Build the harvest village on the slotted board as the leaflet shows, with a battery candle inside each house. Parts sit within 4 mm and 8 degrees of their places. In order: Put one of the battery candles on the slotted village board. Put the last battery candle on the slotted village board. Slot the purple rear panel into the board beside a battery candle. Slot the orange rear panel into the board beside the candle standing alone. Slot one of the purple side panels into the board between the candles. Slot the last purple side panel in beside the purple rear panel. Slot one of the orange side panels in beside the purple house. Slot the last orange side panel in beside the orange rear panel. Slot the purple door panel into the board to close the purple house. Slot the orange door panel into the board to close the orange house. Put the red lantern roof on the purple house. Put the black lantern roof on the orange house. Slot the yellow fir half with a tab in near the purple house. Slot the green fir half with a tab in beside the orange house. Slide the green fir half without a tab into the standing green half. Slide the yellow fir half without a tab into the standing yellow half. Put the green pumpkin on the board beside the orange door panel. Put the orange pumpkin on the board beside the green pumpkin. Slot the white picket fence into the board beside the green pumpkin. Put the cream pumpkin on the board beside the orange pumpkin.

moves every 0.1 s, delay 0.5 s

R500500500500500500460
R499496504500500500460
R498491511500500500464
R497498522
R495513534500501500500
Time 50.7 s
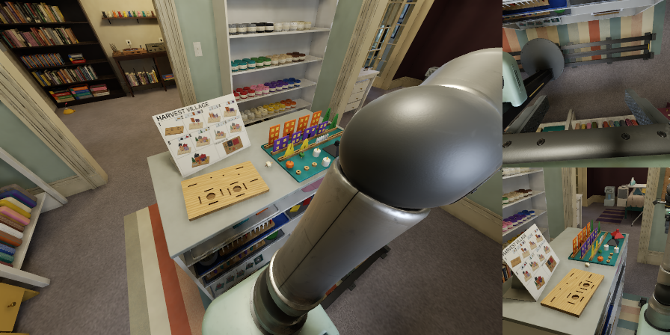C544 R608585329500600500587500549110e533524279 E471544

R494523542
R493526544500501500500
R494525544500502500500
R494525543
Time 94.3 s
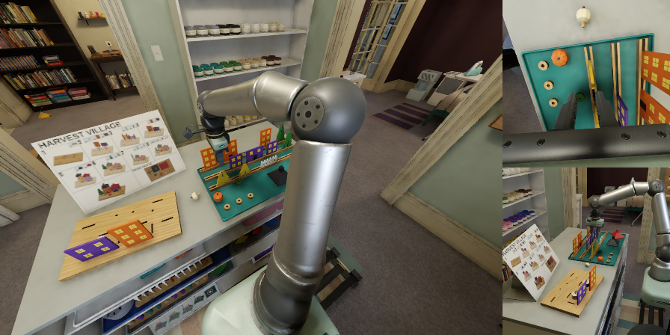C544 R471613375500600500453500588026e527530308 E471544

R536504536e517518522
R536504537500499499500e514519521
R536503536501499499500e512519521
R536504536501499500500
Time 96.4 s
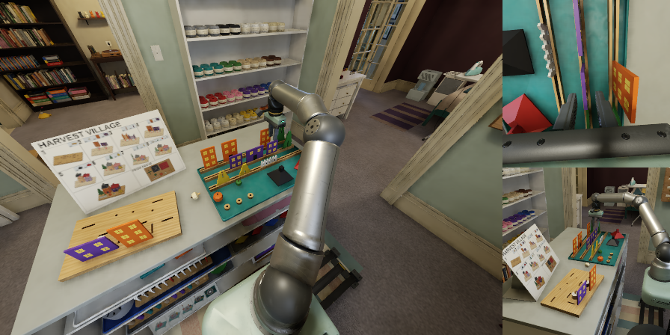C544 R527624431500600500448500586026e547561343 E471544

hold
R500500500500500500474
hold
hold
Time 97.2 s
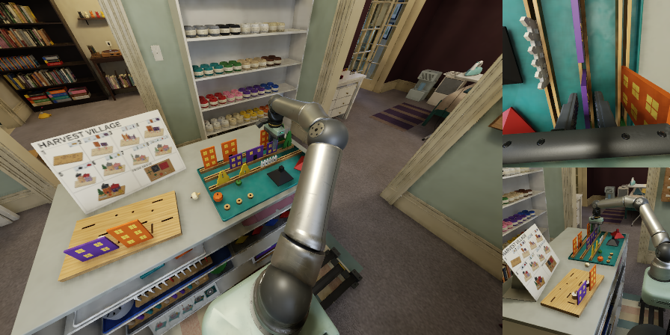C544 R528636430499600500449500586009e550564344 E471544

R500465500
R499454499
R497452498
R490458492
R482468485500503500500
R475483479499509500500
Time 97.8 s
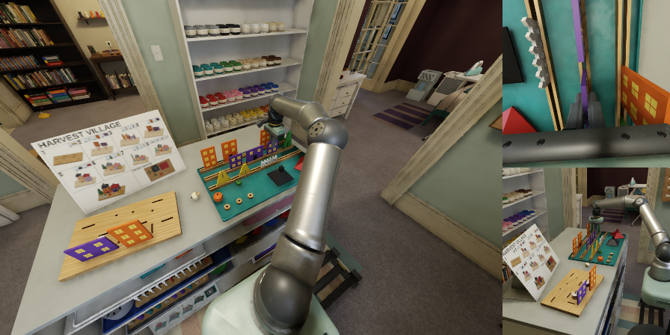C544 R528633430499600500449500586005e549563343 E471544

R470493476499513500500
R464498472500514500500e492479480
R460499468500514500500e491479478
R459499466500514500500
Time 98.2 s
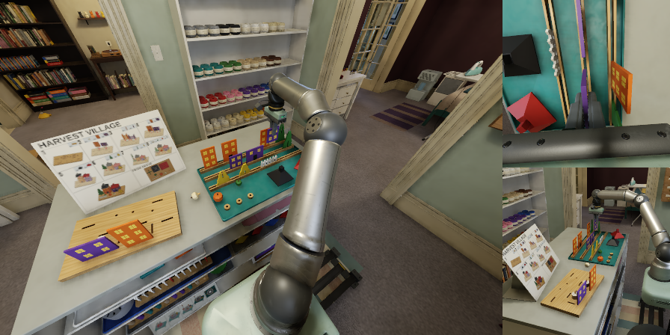C544 R527615429499600500449499586005e545557340 E471544

R458499466499514500500
R459499466499514500500
R459500467500514501500
R459499467500514501500
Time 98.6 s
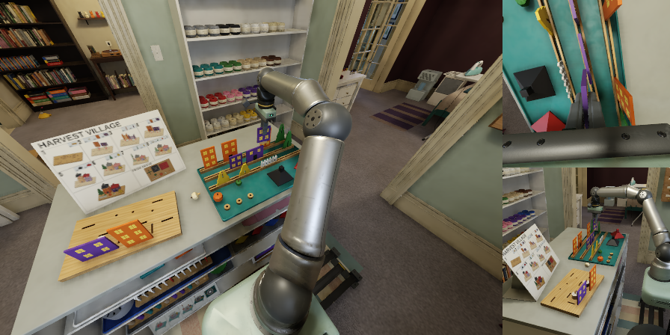C544 R512608418499600500465500594005e541548332 E471544

R459499467499514500500
R459499467499514500500e484491485
R459499466500513500500e485492486
R459499466500513500500
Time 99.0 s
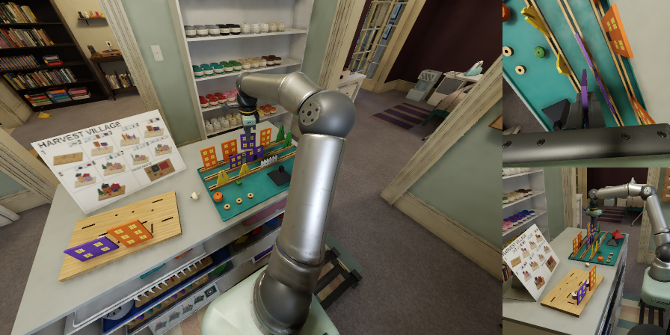C544 R494608403500600500486500599005e534539323 E471544

R458500467500514500500
R459500467500514500500
R459499467500514501500
R459499466499514501500
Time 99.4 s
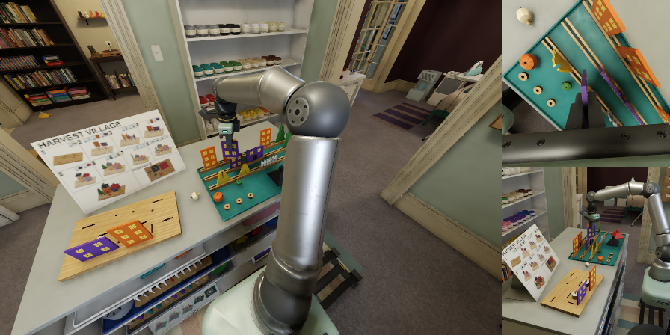C544 R475608388500600500508500600005e526533315 E471544

R459500467499514500500
R459500467500514500500
R459499466500513500500
R459499466500513500500e483503504
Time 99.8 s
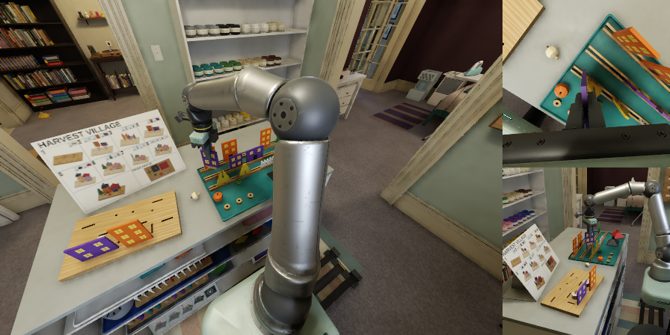C544 R457608373500600501529499596005e518530309 E471544

R458500467500514500500
R459500467499514501500
R458500466500514501500
R459500467500514500500
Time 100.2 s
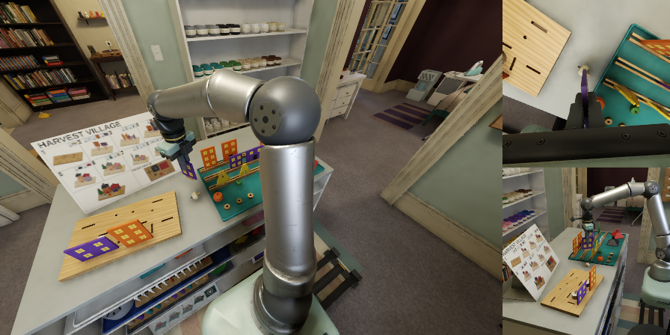C544 R439607358500600500549500587005e510529306 E471544

R459499467500514500500
R459499467500514501500
R460500467500514501500
R465501472500515500500
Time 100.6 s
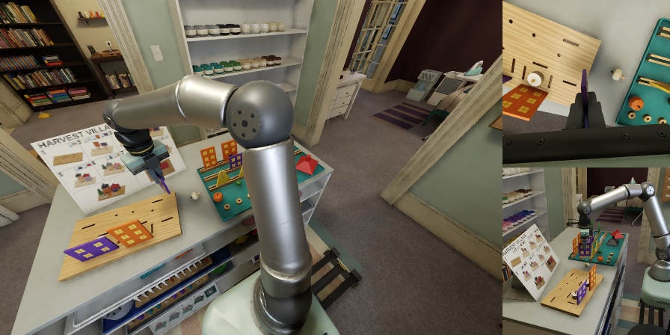C544 R420607343500600500566500575005e502531308 E471544

R470504476500514500500e475512500
R475514480500509500500
R479525483500504501500
R487536489
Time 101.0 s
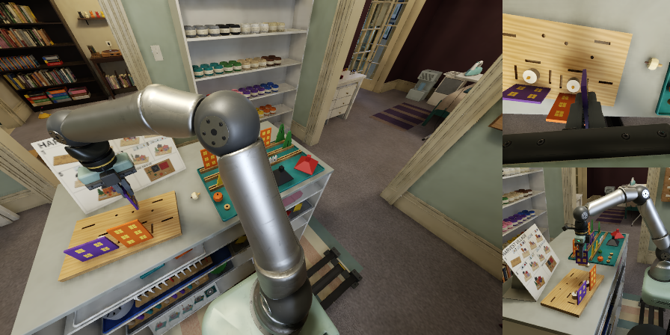C544 R402607328500600500581500559005e489535308 E471544

R495542496
R499537500
R500525500
R501512500
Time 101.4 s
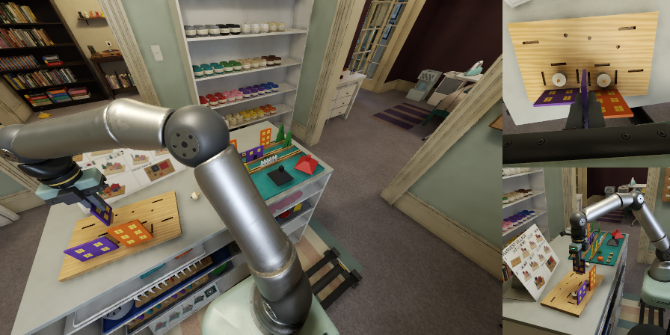C544 R388610317500600500591500542005e477540308 E471544

hold
hold
hold
R500502498
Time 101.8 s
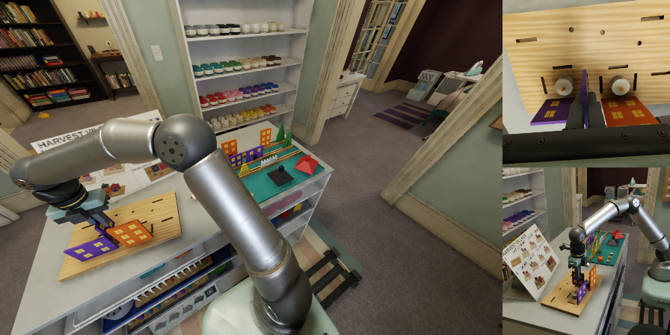C544 R384626314500600500591500541005e472544310 E471544

R501505496
R501507497
R501507499
R501508499
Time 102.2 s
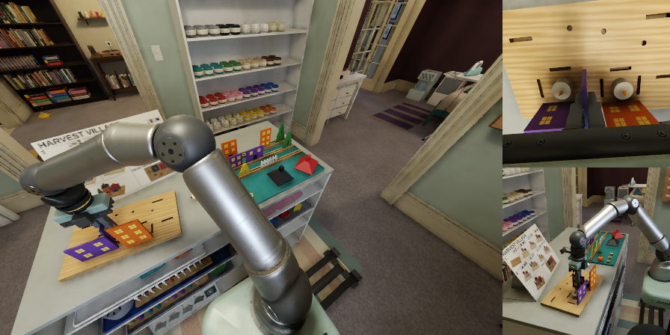C544 R385630314499600500591500541005e471545310 E471544

R500509499
R500507500
hold
R500500500
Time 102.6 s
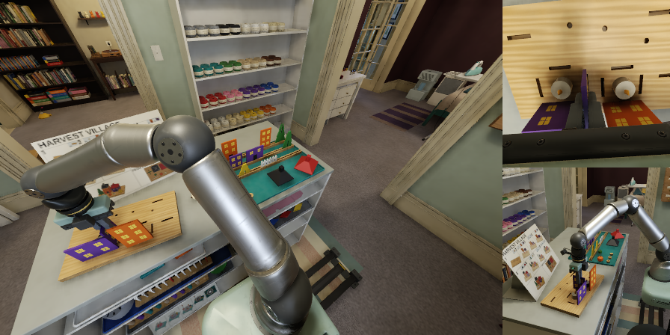C544 R385631313499600500591501541005e471545310 E471544

hold
hold
hold
hold
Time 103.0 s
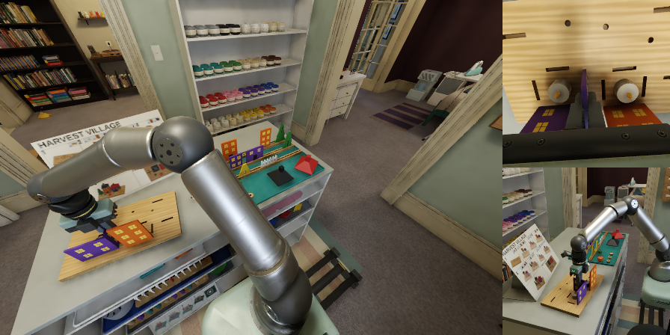C544 R385635313499600500591500541005e470546310 E471544

R500500500500500500510
hold
hold
hold
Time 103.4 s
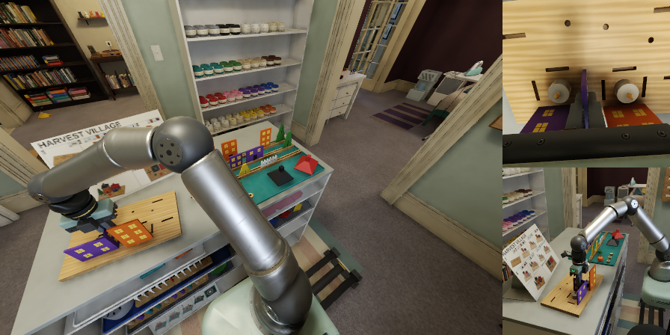C544 R385635313499600500591500541005e470546310 E471544

R500498500
R500485500e504498501
R500470500
R502460502
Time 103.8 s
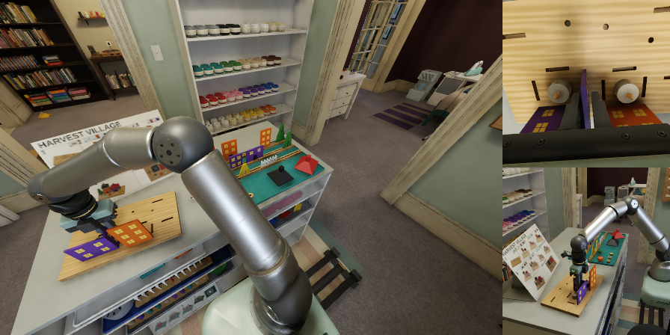C544 R385635313499600500591500541015e470546310 E471544

R504458503500500500511
R510471509500504499500
R517487516499509499500
R526496525500512500500
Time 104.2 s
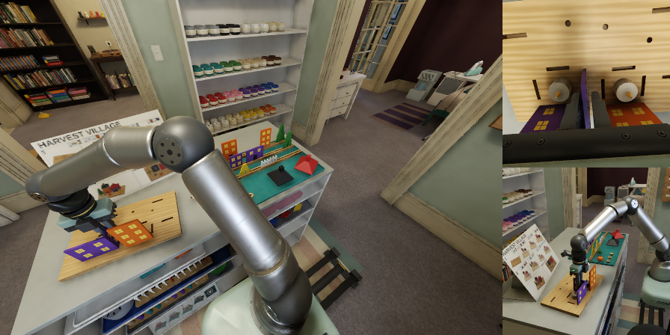C544 R385632313499600500591500541015e471545310 E471544

R533500531500514500500
R536501533500516500500
R537501535500516500500e525490501
R537501535500516500500
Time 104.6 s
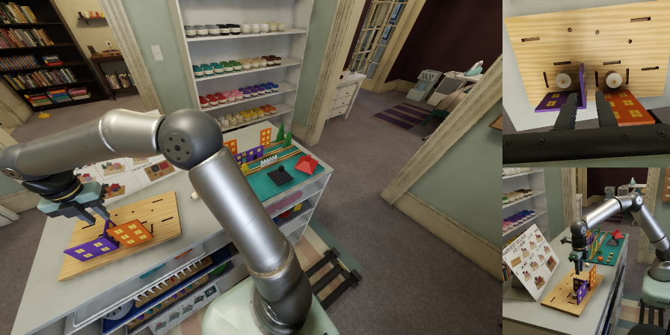C544 R387616315499600500592500539026e476541308 E471544

R537501536500517500500
R537501535500516500500
R538501535500516499500
R537501535500516499500
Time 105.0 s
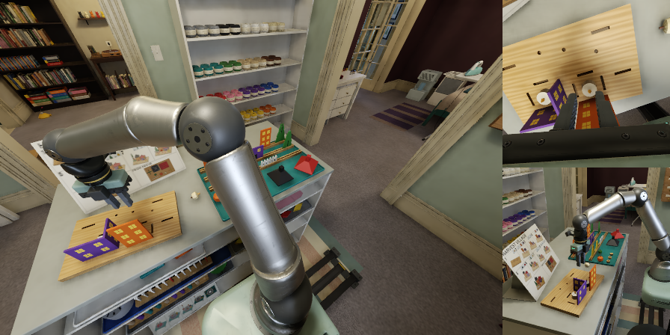C544 R401615328500600500598500519026e486535307 E471544

R536501535500516500500
R537501535500516500500
R538501535500516500500
R537502535500516500500
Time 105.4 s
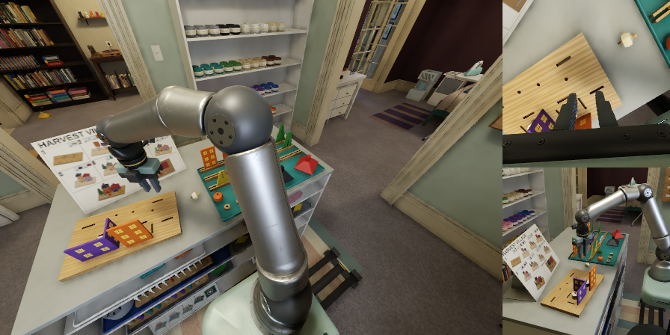C544 R417616344499600500600501494026e496532306 E471544

R537501535500517499500
R537501535500517499500e511503511
R537501535500516500500
R538501535500516500500
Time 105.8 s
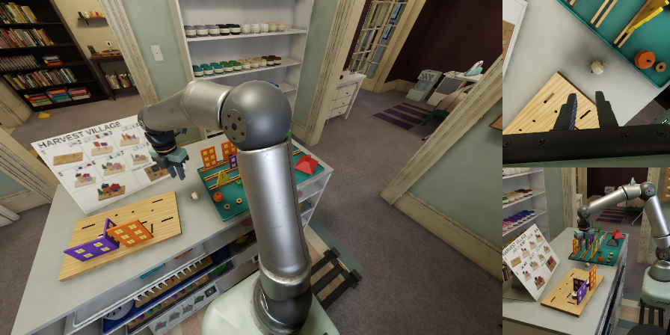C544 R434616359499600500595501469026e502530306 E471544

R537502535500516500500
R536502535500516500500
R537501535500516500500
R535501532501515500500
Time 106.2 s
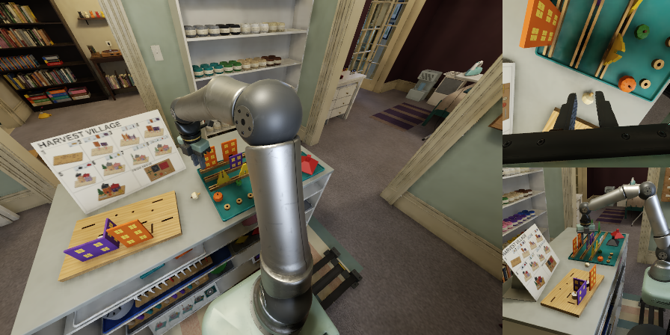C544 R451617375500600500584500446026e507531309 E471544

R530501528501513500500
R520506519500509499500
R510511510500504499500
R503508504
